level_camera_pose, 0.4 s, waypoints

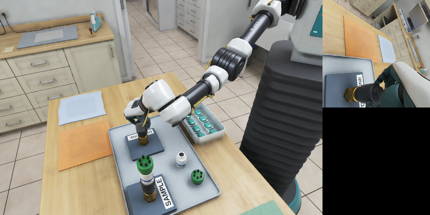R -103 528 549, 11 95 28, -92 0 39, 24, tips 15 18 124, 14 70 125, 6 45 62, -10 42 56, -22 42 51. Base. Camera 656, -3 64 77, 100 5 0
R474632387511595528408500539024t500500500i500500500m500500500r500500500l500500500 B500500500

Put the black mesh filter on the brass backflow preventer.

R474632387509595529405500531025t500498500i500502500m500499501r500500501
